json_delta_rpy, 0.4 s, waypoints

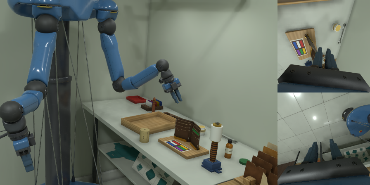R 461 -574 907, 8 23 -97, -88 47 4, 38. L 561 331 1018, 39 29 -87, 46 76 46, 14. Base. Camera 1382 -1145 1464, -58 78 -24, 79 61 6

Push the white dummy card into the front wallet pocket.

{"right": {"position": {"x": 0.1, "y": 0.2, "z": 0.1}}, "left": {"position": {"x": -113.7, "y": 94.9, "z": 3.4}, "rotation": {"roll": 2.5, "pitch": -0.7, "yaw": 3.3}}, "base": {"forward": 0.0, "left": -0.1, "turn_left": 0.0}}
